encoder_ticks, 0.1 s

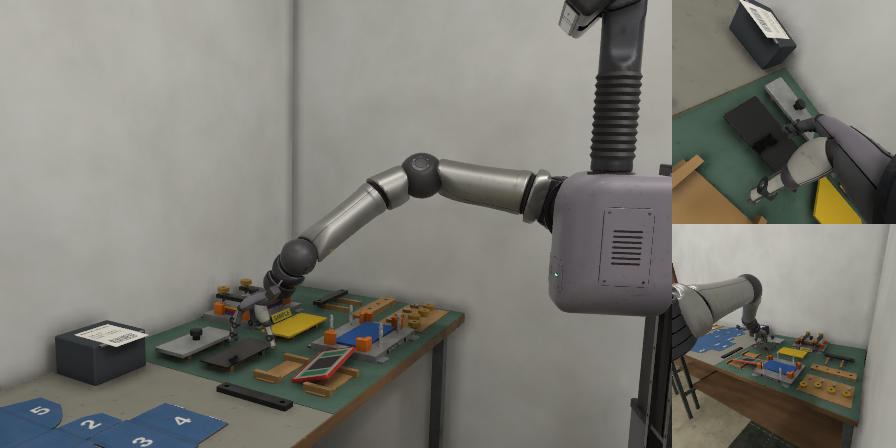R joints 104 16 36 66 84 39 -96, 664 -134 895, 0 2 -100, 93 -36 -1, 81, tips 13 -8 104, 20 87 105, 6 88 106, -8 34 55. Torso joints 808. Base. Camera 361 1003 1307, 12 -98 -15, -99 -13 2
3236,2229,2461,2796,2999,2489,958,81,13,-8,104,20,87,105,6,88,106,-8,34,55,808,0,0,2048

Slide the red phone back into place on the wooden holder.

3348,2288,2445,3036,2973,2516,1012,81,13,-7,105,20,87,106,5,88,105,-8,34,55,808,0,0,2048
